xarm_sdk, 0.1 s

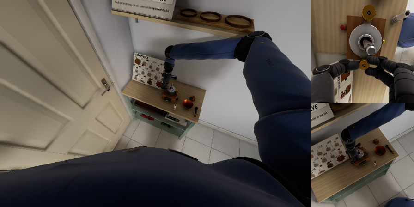R 809 -10 135, -1 1 -100, -96 28 1, 14, tips 0 -18 157, 15 20 159, -15 17 158. Base. Camera 128 5 930, 51 7 -86, 13 -99 0
arm.set_servo_cartesian([809.2, -9.7, 135.3, 179.5, 0.6, -106.0])
arm.set_gripper_position(80)
arm.move_thumb(0.0, -18.1, 157.4)
arm.move_index(15.2, 20.0, 158.9)
arm.move_middle(-15.2, 17.4, 158.4)
base.move(0.0, 0.0, 0.0)

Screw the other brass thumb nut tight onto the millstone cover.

arm.set_servo_cartesian([808.7, -11.0, 136.4, 179.5, 0.5, -132.2])
arm.set_gripper_position(0)
arm.move_thumb(0.0, -9.7, 152.9)
arm.move_index(15.2, 11.6, 155.0)
arm.move_middle(-15.2, 10.6, 155.7)
